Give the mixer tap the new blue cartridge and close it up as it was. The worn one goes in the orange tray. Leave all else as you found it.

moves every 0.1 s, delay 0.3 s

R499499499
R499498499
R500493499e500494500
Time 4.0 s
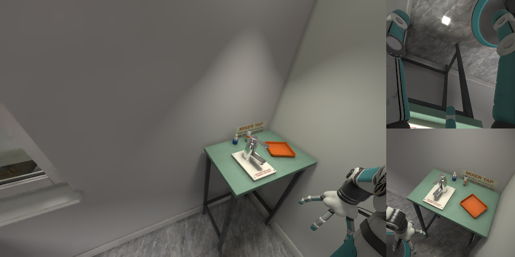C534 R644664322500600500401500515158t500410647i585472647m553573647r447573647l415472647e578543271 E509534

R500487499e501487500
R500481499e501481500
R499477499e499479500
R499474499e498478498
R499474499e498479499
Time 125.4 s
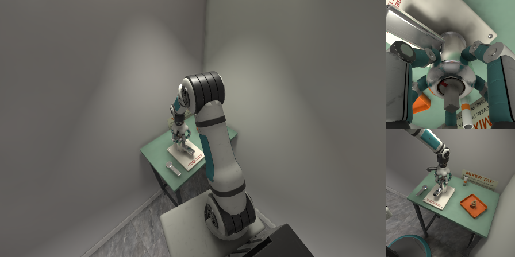C548 R478686398500600500453500588059t500463646i536488646m522531645r478530646l465489645e507553330 E474547

R501498500500499500500t500499500i499500500m500499500r500499500l501500500
R501499500i501500500m500500501r500501500l499500500
Rm500501500
Rt500501499r500500499
Rt500500499i500500499m500500499r500500499l500501499
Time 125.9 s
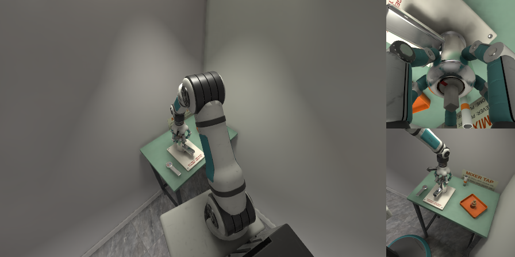C548 R478686398500600500452500588062t500461646i537487646m523532646r477531646l464488646e507553330 E474547

Rt500496500i503499500m503503500r498504500l496499500
R501499499t500495500i505499500m504505500r497505500l494499500
R501494499t500494501l494498501
R502487499t500497501m501502501r498502501l497499501
R502473499
R501462499
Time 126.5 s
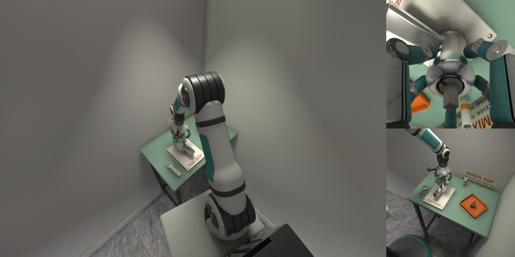C548 R478685398500600500452500588073t500455646i542486646m527536646r474536646l458487646e507552329 E474547

R501457498500499500500
R499461495500497500500
R492472484500493500500
R484484472500489500500
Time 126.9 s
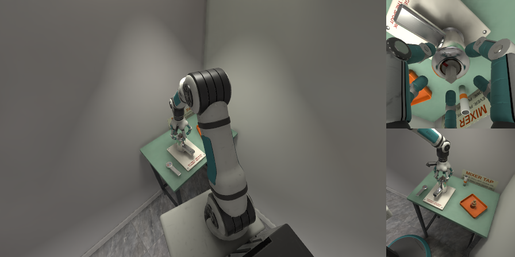C548 R478671398500600500452500587075t500454647i543486646m527537647r473537647l457486647e510547323 E474547

R477492461500484500500
R473498454500480500500
R473504453500479500500
R475510457499479500500
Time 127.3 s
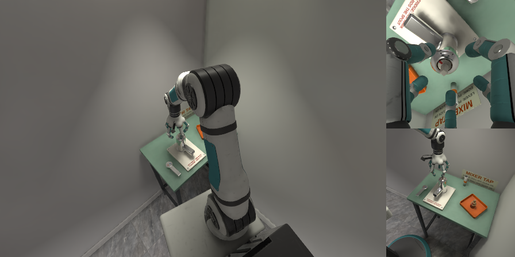C548 R472663387500600500438500579075t500454647i543486646m527537647r473537647l457486647e510541313 E474547

R480522465499480500500
R486534474499480500500
R492546484500480501500
R496552492500479501500
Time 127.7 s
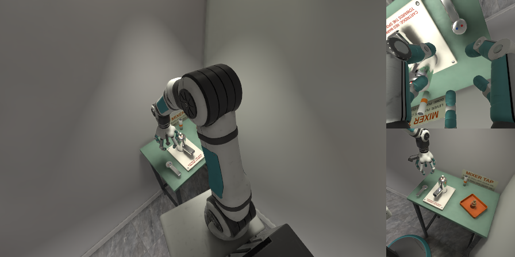C548 R461668369501600500417500556075t500454647i543486646m527537647r473537647l457486647e507539307 E474547

R500555496500479501500
R502554498500482501500
R502547499500489500500
R502537499500495500500
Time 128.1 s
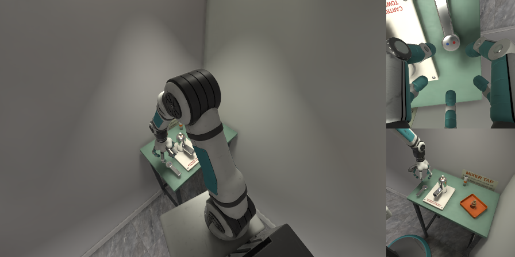C548 R458690365500600500404500528075t500454647i543486646m527537647r473537647l457486647e498547316 E474547

R501520499
R502506500
hold
hold
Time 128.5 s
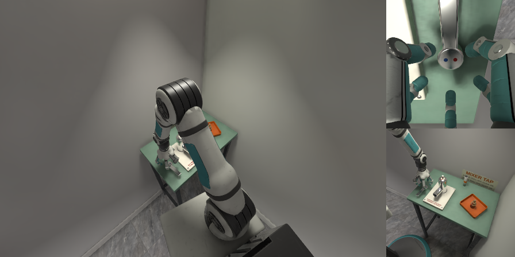C548 R458706364501600500401501517075t500454647i543486646m527537647r473537647l457486647e492555323 E474547

R501506500500498500500
R501515500500497500500
R501518500
R501516500
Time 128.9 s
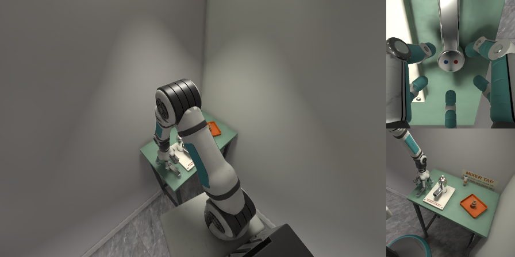C548 R458707365500600500401500517075t500454647i543486646m527537647r473537647l457486647e491556324 E474547

R502512500
R502507499
R502503499
hold
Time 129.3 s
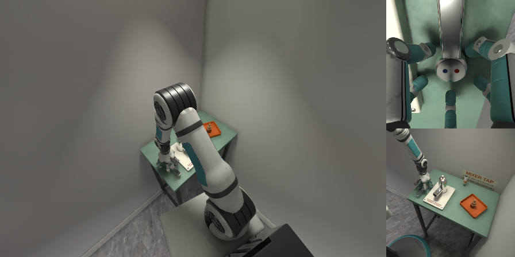C548 R458714364501600500401501514075t500454647i543486646m527537647r473537647l457486647e488560328 E474547

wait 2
R501499500t500504500i498501501m498496500r502497500l504501500
Rt500505500i496501501m497495500r503496500l505501500
R501499500500501500500t500505500m497495500r503496500l505501500
Rt500505500i495502500m496495500r503496500l505502500
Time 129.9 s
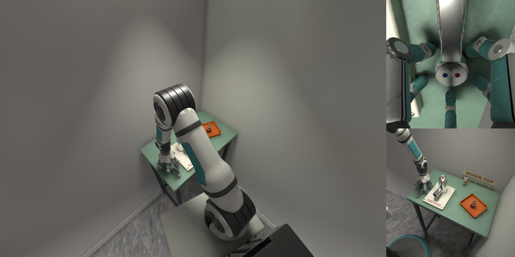C548 R458716365500600500401500515075t500454647i543486646m527537647r473537647l457486647e487562329 E474547

Rt500505500i494502500m496495500r503496500l505502500
R501499499t500505500i494502500m496495500r503496500l505502500
Rt500505500i494502500m496495500r503496500l505502500
Rt500505500i494502500m496495500r503496500l505502500
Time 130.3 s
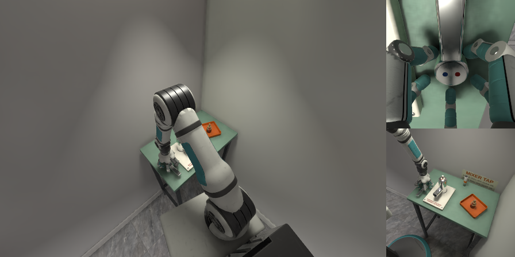C548 R458716365501600500401501515064t500460647i539487647m523532647r477533647l462487647e487562329 E474547

Rt500505500i494502500m496495500r503496500l505502500
Rt500499500i499500500m496495500r503496500l505501500
Ri500499499m499499499r503495500l505501500
Rm500499499r503495500l505501500
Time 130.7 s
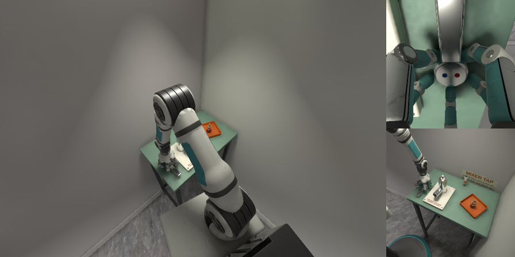C548 R458716365501600500401501515050t500466647i533490647m518525647r480527647l469490647e487562329 E474547

Rr503495500l501500500
Rr503495500
Rr504495500
Rt500505498i493502498m496495497r504495497l507503497
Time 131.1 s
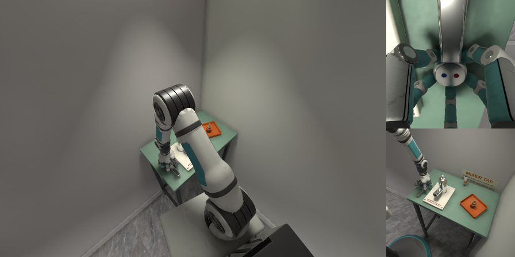C548 R458716365501600500401501515045t500465647i533490647m517524647r484522647l473491647e487562329 E474547

Rt500514495i482506493m489485492r510487491l519506491
Rt500521491i472509486m484478486r516479484l527509485
R501499500500499500500t500522490i470510484m483476484r517477482l528509483
hold
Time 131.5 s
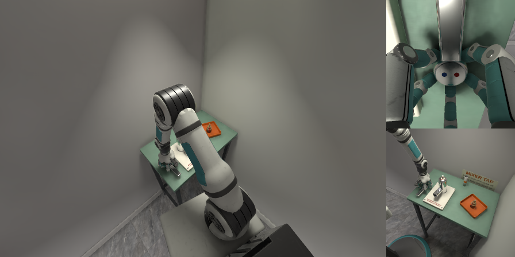C548 R458716365501600500401501515042t500465647i533489647m516523646r486519647l474491647e487562329 E474547

hold
Rr516478483l528508484
Rm484477484
R502498499
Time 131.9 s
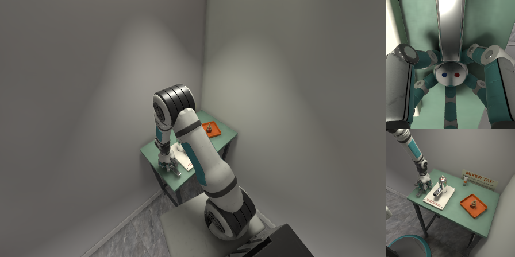C548 R458716365501600500401501515039t500467646i532490646m515522646r486519646l475492646e487562329 E474547

R502493499
R501485500
R501473500
R502461499
R502452499i471511484m485477485r516478484l528507484
R502448499500501500500
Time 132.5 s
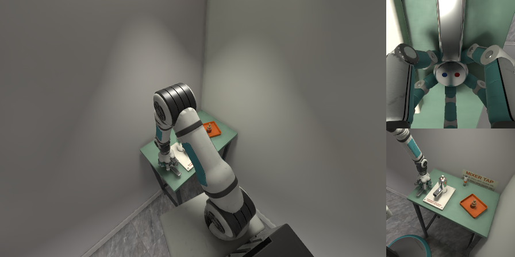C548 R458712365501600500401501515039t500467646i532490646m515522645r486518646l475492646e490558326 E474547

R501447500
R501448501499501500500
R503448503
R505449507499501499500
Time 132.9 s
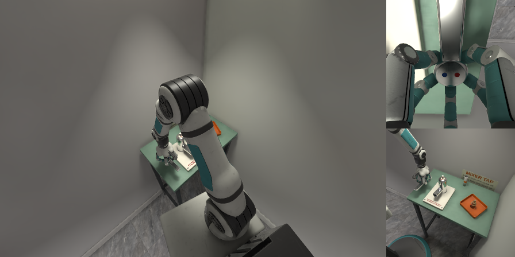C548 R458694365500600500401500515039t500467646i532490646m515522646r486518646l475492646e496549318 E474547

R509455514
R514464521499501499500
R519476530
R523485537499501499500
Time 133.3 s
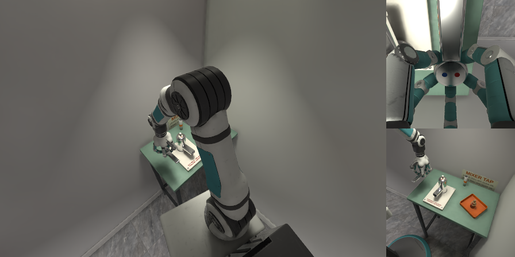C548 R459669367501600500401501517039t500467646i532490646m515522646r486518646l475492646e507539306 E474547

R526493542
R527498543499500499500
R526503540499500499500i470510483m486476484r516479484l528506484
R522506535500501499500
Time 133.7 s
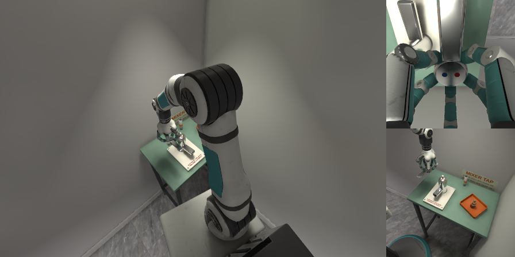C548 R467660381502600498402502518039t500467646i532490646m515522646r486518646l475492646e510541311 E474547

R515511523500501499500
R508514511
R504510503
hold
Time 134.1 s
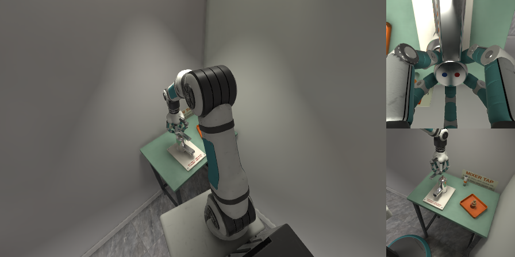C548 R476662397503600497402504518039t500467646i532490646m515521645r486518646l475492646e510546321 E474547

hold
hold
R500500499t500525487i466512479m483472480r518475480l532507480
R500502499t500532482i458515470m478466471r523468471l540510470
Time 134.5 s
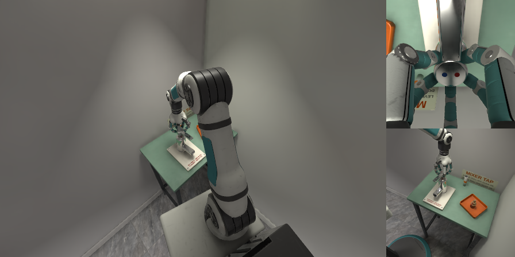C548 R478666399503600496402504519039t500467646i532490646m515521645r486518646l475492646e509547323 E474547

R500507499t500533480i457515468m477465469r524467469l541510468
R501512499i456515467
R501514499r524468469
R501513499
